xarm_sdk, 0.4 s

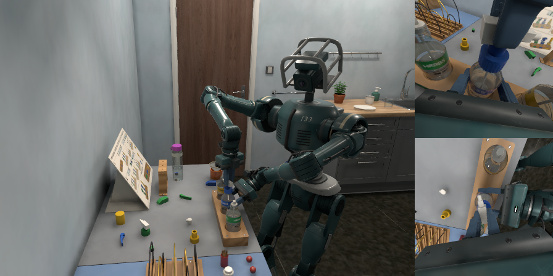R 438 -56 179, 1 -1 -100, -100 6 -1, 15. L 443 -58 77, 85 -24 -48, -29 -96 -2, 56. Base. Camera 1177 764 753, -57 -75 -33, -80 61 1
right.set_servo_cartesian([438.4, -56.1, 179.0, -179.5, -0.5, -93.2])
right.set_gripper_position(112)
left.set_servo_cartesian([443.2, -57.9, 77.1, -177.9, -61.6, -18.5])
left.set_gripper_position(435)
base.move(0.0, 0.0, 0.0)

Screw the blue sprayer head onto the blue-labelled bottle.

right.set_servo_cartesian([438.8, -55.6, 178.6, -179.5, 0.0, -93.2])
right.set_gripper_position(244)
left.set_servo_cartesian([443.8, -57.2, 76.1, -180.4, -61.6, -16.1])
left.set_gripper_position(366)
